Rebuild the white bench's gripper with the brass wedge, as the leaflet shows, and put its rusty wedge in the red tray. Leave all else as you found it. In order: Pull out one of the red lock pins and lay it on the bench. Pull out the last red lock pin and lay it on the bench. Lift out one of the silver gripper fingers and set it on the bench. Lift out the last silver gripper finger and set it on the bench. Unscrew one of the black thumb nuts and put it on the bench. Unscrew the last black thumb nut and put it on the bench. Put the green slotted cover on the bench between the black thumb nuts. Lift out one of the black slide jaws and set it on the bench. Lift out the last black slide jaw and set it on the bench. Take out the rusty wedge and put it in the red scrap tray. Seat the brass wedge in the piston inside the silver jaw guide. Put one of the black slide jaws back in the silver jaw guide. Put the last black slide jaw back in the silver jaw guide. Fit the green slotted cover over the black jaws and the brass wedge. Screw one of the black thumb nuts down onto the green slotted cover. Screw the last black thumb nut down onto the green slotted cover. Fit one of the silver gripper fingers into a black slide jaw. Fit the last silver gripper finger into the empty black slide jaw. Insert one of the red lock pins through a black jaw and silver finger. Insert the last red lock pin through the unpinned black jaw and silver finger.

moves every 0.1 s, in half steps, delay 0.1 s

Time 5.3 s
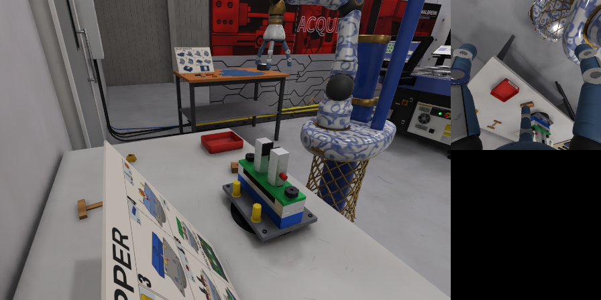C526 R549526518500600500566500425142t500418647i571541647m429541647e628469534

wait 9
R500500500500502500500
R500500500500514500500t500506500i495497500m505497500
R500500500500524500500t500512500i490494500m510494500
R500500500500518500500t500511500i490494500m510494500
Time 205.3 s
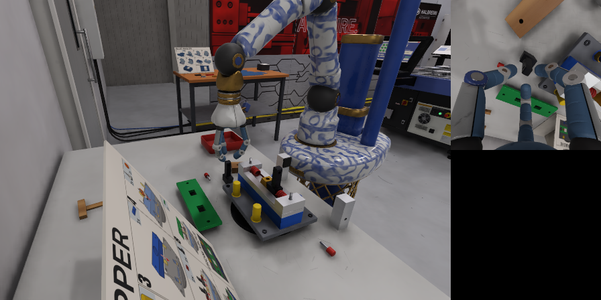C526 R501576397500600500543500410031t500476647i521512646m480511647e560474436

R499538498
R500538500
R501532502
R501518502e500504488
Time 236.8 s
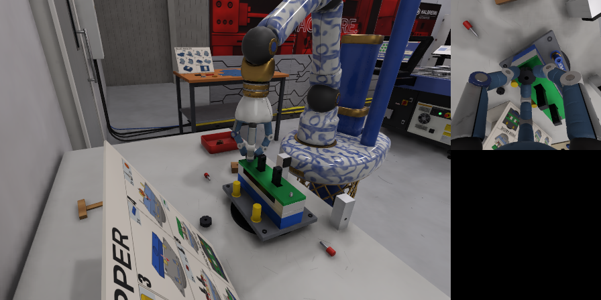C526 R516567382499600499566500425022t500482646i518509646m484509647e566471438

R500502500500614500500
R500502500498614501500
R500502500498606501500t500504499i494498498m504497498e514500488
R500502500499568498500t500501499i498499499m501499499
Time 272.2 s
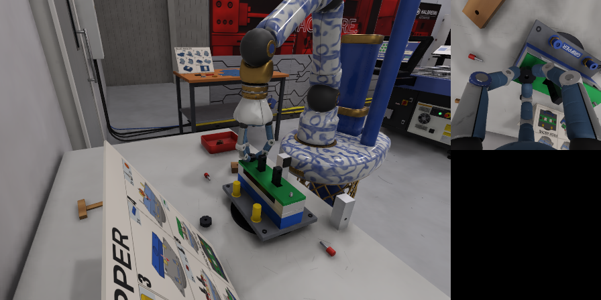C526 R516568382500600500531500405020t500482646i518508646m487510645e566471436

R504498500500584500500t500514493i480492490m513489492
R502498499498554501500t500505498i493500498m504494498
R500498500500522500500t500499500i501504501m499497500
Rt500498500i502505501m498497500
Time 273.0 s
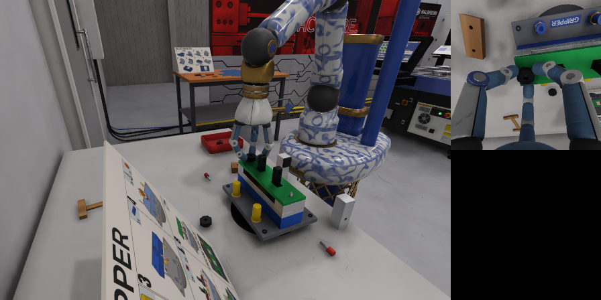C526 R516567382500600500476500403026t500479646i521508646m485513646e568471434

Rm493500500
Ri500503500m496500501
R500498500500494500500m499501501
R500498500500462500500
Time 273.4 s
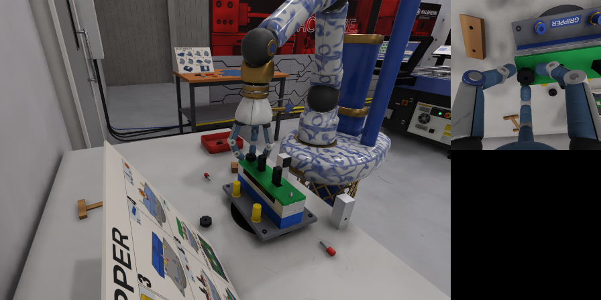C526 R516567382500600501476501403035t500475647i523512646m478513646e568471434

R500500500500428500500
R500500500500410500500
R500500500500406500500
R498500501500406500500
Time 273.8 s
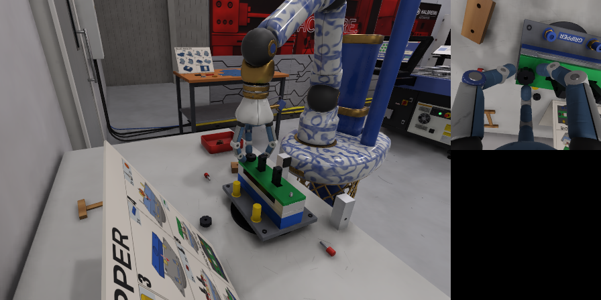C526 R516567382500600500527500404036t500474647i523513646m478513647e567471436

R500500500500406500500
R500500500499406498500
R500498500500414500500
R500498500500446500500
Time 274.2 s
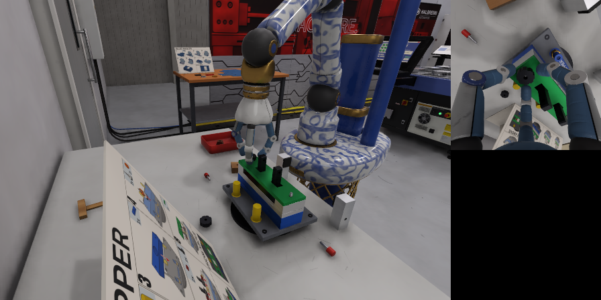C526 R516567382500600500582500443036t500474647i523513646m478513647e565471438

R500500500500478500500
R500500500
Rt500503500i498499500m502498500
Rt500505500i496498500m504497500
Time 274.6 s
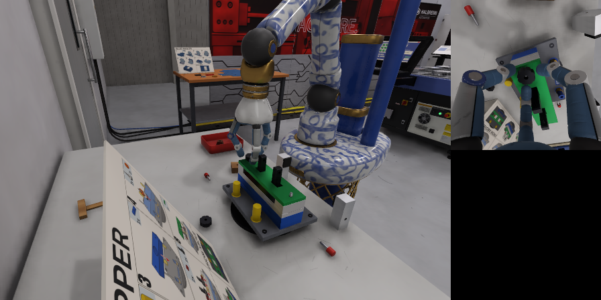C526 R516567382500600500591500458036t500474647i523513646m478513647e565471438

Rt500505500m504497500
Rt500505500i496498500m505497500
Rt500505500i496498500m505497500
Rt500500499i496498500m505497500
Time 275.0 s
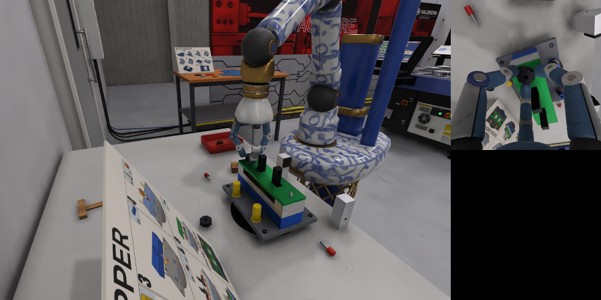C526 R516567382500600500590500457026t500479647i519511646m482510647e565471438

Rt500502499i499500500m502499499
Rt500509496i491495495m510494494
Rt500517493i483490490m519490489
Rt500521489i477486485m524486484
R500500500500508500500t500518491i480488488m521488487
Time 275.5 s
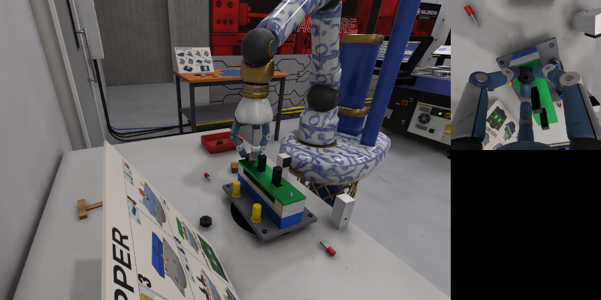C526 R516567382500600500590500457021t500482646i517510646m484509646e565471438

R501500502500546500500t500518491i478487487m522487486
R503498501500580500500t500519490i477487485m523487485
R503498501500562500500m522485485
R502498499500526500500i475492486m520482485
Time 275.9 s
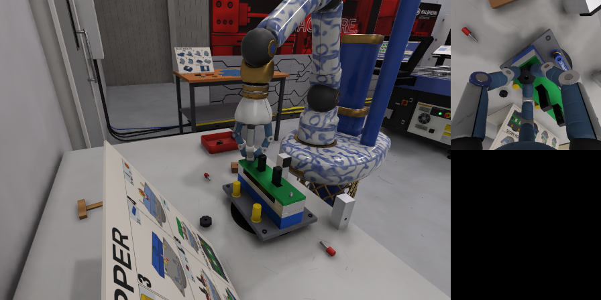C526 R516568382500600500567500426020t500482646i518505645m487512646e566471437

Ri475495487m519480485
R500498500
R500498500500506500500i474496487m518479486
R500498500500536500500
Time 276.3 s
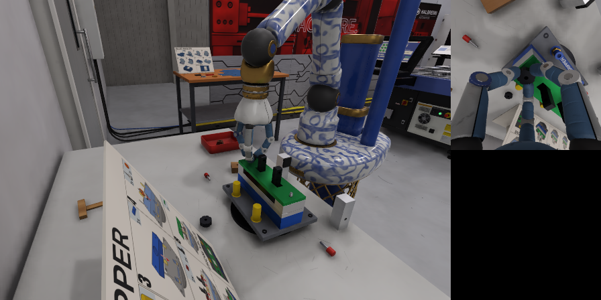C526 R516568382500600500566500425020t500482646i518505645m487512646e566471437

R500498500500568500500i473498486m518478485
R500498500500586500500i473499487m517477485
R501498497500590500500i472502487m515473485
R501498497500590500500i471504487m514472485
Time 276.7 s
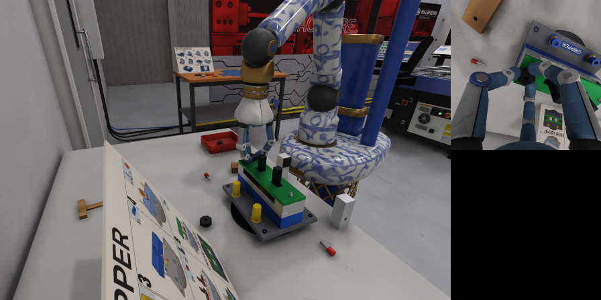C526 R516568383500600500523501403020t500483646i518502645m489515646e567471436

R499498498498584501500i471506487m513470484
R499498498498554501500
Rt501519490i470508487m512468484
R494498501500506500500t501520490i478502489m512468484
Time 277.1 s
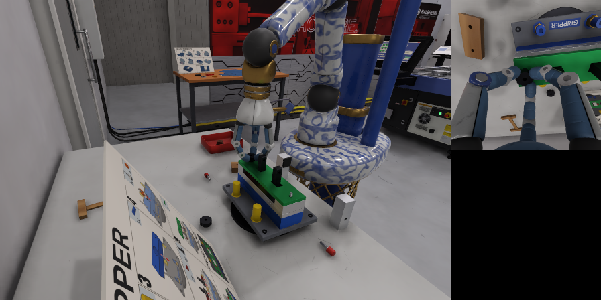C526 R517568382500600500477500403019t500481646i512509644m489515646e568471435

Rt501520490i480499491
hold
Rt501516493i487496494m512477488
Rt500506498i495500498m505493497
Rt500499500i500501500m499500500
Ri500502499m498500500
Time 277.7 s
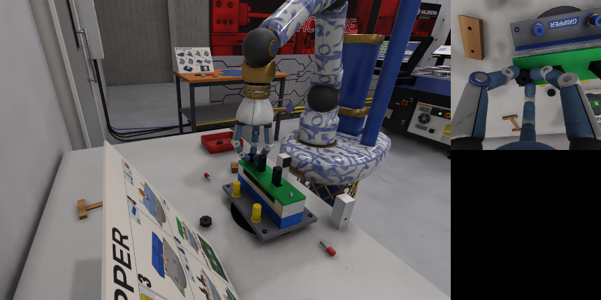C526 R517567382500600500476500403020t500480647i513508645m489515646e568471435

Rt500498499i500502499m497500500
R497500502t500498499i500502499m497500500
Rt500495500i503503500m493501500
Rt500495500i506504501m491499500
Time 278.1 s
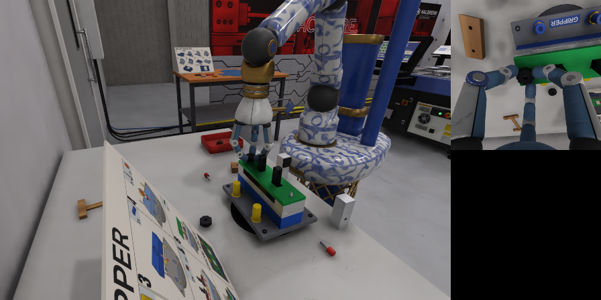C526 R516567382500600500475500403026t500478646i517510645m487517646e568471435

Ri507504501m492498500
Ri505502502m495498501
Rm498498501
hold
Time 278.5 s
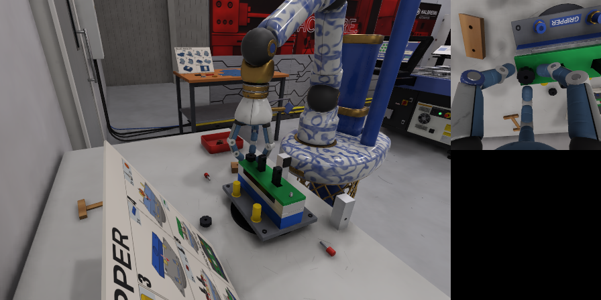C526 R516567382500600500476500403038t500473646i523514646m478515646e568471435

R500498500i499499500m499499500
R500492500i499499500
R500484500
R500476500
R499472498
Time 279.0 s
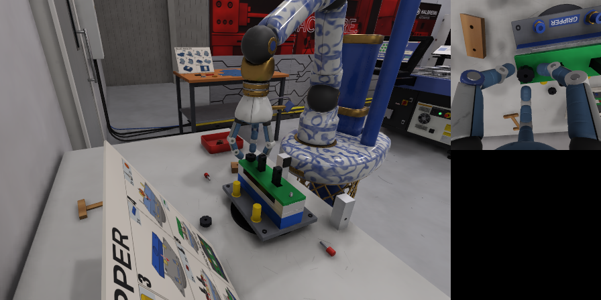C526 R516565382500600500476500403038t500473646i523513647m477514647e568471436

R488468486500498500500
R474466471500496500500
R458474451502492499500e474526455
R444484435500490500500
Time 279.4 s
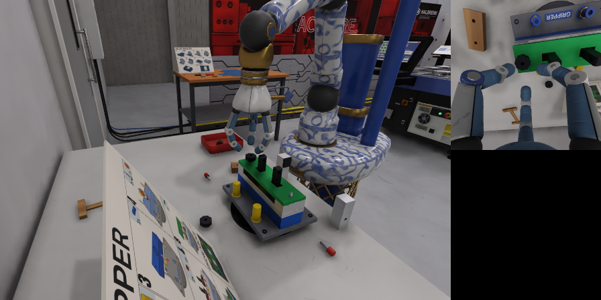C526 R512558378500600500478500403038t500473646i523513647m476514647e566473432

R437498428500490500500
R439514434500492500500
R447542440498492501500
R457566449498492501500
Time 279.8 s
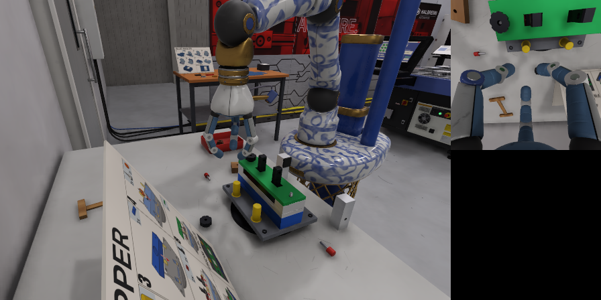C526 R502558366501600501483501401038t500473646i523513647m476514647e557482422

R461580456498494501500
R464584461499494503500
R468582465
R473576469497496502500
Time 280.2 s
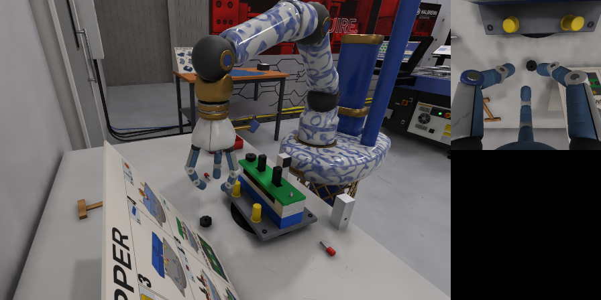C526 R493573356501600501488501401038t500473646i523513647m476514647e548494412

R482562480
R492544491498498501500
R499522498
hold
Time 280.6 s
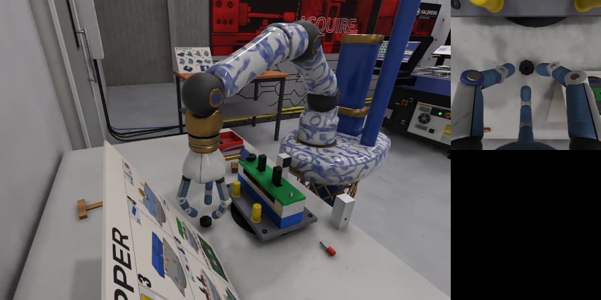C526 R489587351500600501490501400038t500473646i523513647m476514647e543503407

hold
R500500500
hold
R499504498
R499508498
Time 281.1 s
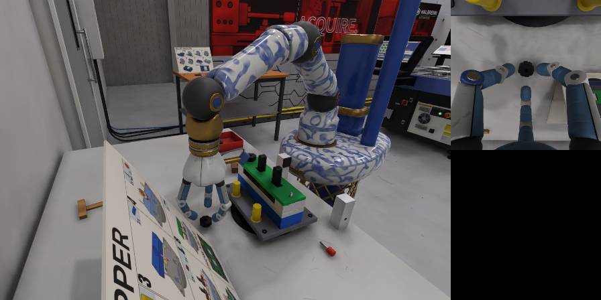C526 R489587351500600500490500400038t500473646i523513647m476514647e543503407

R499516498
R500522500
R500522500
R500518500
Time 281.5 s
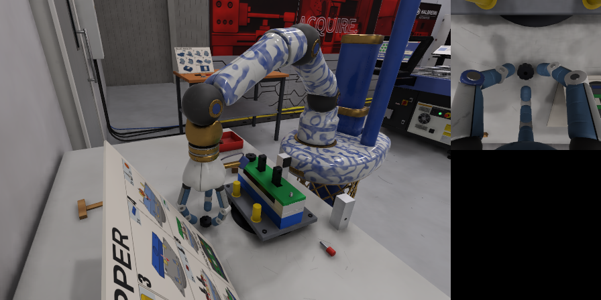C526 R489591351500600500490500400038t500473646i523513647m476514647e543505406

R500510500
hold
hold
Rt500505500i495497500m504497500
hold
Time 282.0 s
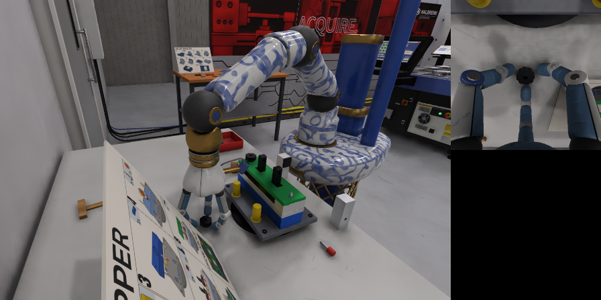C526 R489593351500600500490500400038t500473646i523513647m476514647e543505406

Rt500505500i495497500m505497500
Rt500505500i495497500m505498500
Rt500504500i495497500m505498500
Rt500499500i499499500m505497500
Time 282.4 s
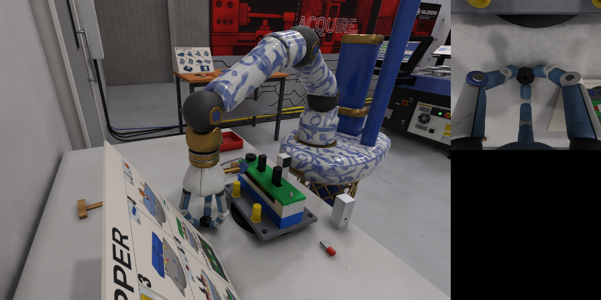C526 R489593351500600500490500400026t500479647i518510647m481511647e543505406

Rt500502499i497498498m502499499
Rt500506498i493496496m506497497
Rt500506498i493497497m504498497
hold
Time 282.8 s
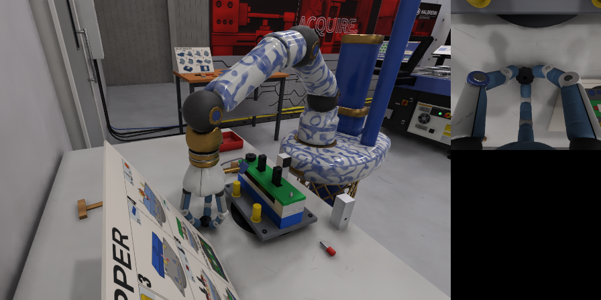C526 R489593351500600500490500400023t500480647i517510647m483510647e543505406

Rm504497498
Rt500504499i495496498m505497498
hold
hold
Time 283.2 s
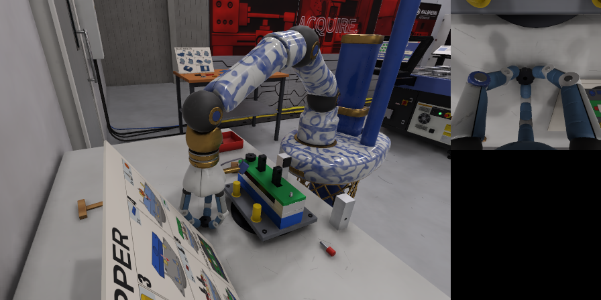C526 R489593351500600500490500400023t500480647i516510647m483510646e543505406

R500488500
R503474501
R511454498
R520438498500498500500
